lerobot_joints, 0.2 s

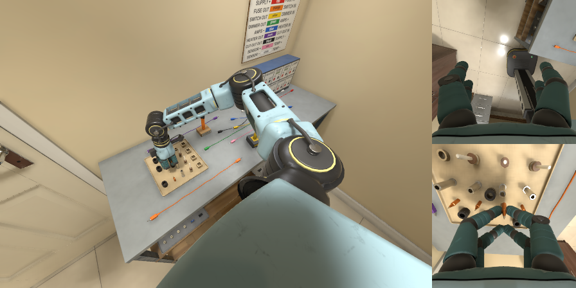R joints 91 49 -110 100 -90 65 59, 480 -199 81, 2 10 -100, -99 15 -1, 3, tips 19 -9 130, 19 10 130, -19 5 129, -19 -7 129. L joints 135 67 -114 118 -67 98 -41, 391 270 327, 0 0 -100, 0 -100 0, 112, tips 19 66 131, 19 -66 131, -19 -66 131, -19 66 131. Torso joints 724. Base. Head -52 50. Camera 102 -60 620, 40 -51 -76, -78 -62 0
{"right_j1.pos": 90.7, "right_j2.pos": 49.0, "right_j3.pos": -110.3, "right_j4.pos": 99.6, "right_j5.pos": -90.3, "right_j6.pos": 65.2, "right_j7.pos": 58.7, "right_grip.pos": 3, "right_thumb_x.pos": 18.6, "right_thumb_y.pos": -9.4, "right_thumb_z.pos": 130.2, "right_index_x.pos": 18.6, "right_index_y.pos": 10.0, "right_index_z.pos": 130.4, "right_middle_x.pos": -18.6, "right_middle_y.pos": 5.4, "right_middle_z.pos": 128.8, "right_ring_x.pos": -18.6, "right_ring_y.pos": -6.6, "right_ring_z.pos": 128.9, "left_j1.pos": 134.8, "left_j2.pos": 67.0, "left_j3.pos": -114.1, "left_j4.pos": 117.9, "left_j5.pos": -67.1, "left_j6.pos": 97.9, "left_j7.pos": -41.1, "left_grip.pos": 100, "left_thumb_x.pos": 18.6, "left_thumb_y.pos": 66.1, "left_thumb_z.pos": 131.0, "left_index_x.pos": 18.6, "left_index_y.pos": -66.1, "left_index_z.pos": 131.0, "left_middle_x.pos": -18.6, "left_middle_y.pos": -66.1, "left_middle_z.pos": 131.0, "left_ring_x.pos": -18.6, "left_ring_y.pos": 66.1, "left_ring_z.pos": 131.0, "t1.pos": 723.5, "forward.pos": 0.0, "left.pos": 0.0, "turn_left.pos": 0.0, "pan.pos": -51.6, "tilt.pos": 49.5}

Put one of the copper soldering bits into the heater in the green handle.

{"right_j1.pos": 94.0, "right_j2.pos": 60.4, "right_j3.pos": -110.2, "right_j4.pos": 107.3, "right_j5.pos": -90.0, "right_j6.pos": 68.7, "right_j7.pos": 54.7, "right_grip.pos": 0, "right_thumb_x.pos": 18.6, "right_thumb_y.pos": -2.7, "right_thumb_z.pos": 127.6, "right_index_x.pos": 18.6, "right_index_y.pos": -1.0, "right_index_z.pos": 125.8, "right_middle_x.pos": -18.6, "right_middle_y.pos": -1.3, "right_middle_z.pos": 125.3, "right_ring_x.pos": -18.6, "right_ring_y.pos": 0.2, "right_ring_z.pos": 126.0, "left_j1.pos": 134.8, "left_j2.pos": 67.0, "left_j3.pos": -114.1, "left_j4.pos": 118.0, "left_j5.pos": -67.1, "left_j6.pos": 97.9, "left_j7.pos": -41.0, "left_grip.pos": 100, "left_thumb_x.pos": 18.6, "left_thumb_y.pos": 66.1, "left_thumb_z.pos": 131.0, "left_index_x.pos": 18.6, "left_index_y.pos": -66.1, "left_index_z.pos": 131.0, "left_middle_x.pos": -18.6, "left_middle_y.pos": -66.1, "left_middle_z.pos": 131.0, "left_ring_x.pos": -18.6, "left_ring_y.pos": 66.1, "left_ring_z.pos": 131.0, "t1.pos": 723.5, "forward.pos": 0.0, "left.pos": -0.1, "turn_left.pos": 0.0, "pan.pos": -51.5, "tilt.pos": 49.5}
